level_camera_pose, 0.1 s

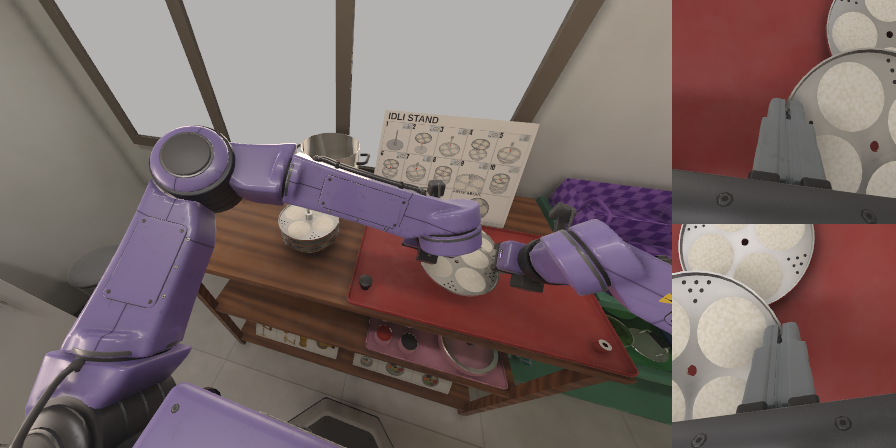R 347 397 272, 19 84 51, 94 0 -35, 2. L 197 395 328, 20 83 52, 94 -1 -35, 2. Base. Head 17 45. Camera 1285, 0 71 71, 100 0 0
R587599318519584551594500465002 L549599332520583552594499465002 B500500500 E500500

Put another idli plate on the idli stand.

R574595325518583553594500467000 L535595338518583553594500467000
